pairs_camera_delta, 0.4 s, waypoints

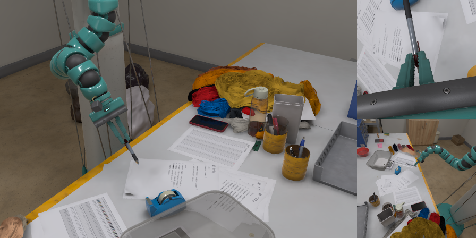R -170 62 1254, 49 86 15, -85 51 -13, 9. Camera 1586, 2 -87 -50

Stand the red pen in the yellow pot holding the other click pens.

position x=+101 y=-42 z=-18 rotation rx=+15.6 ry=+28.7 rz=-1.3 grip=-9
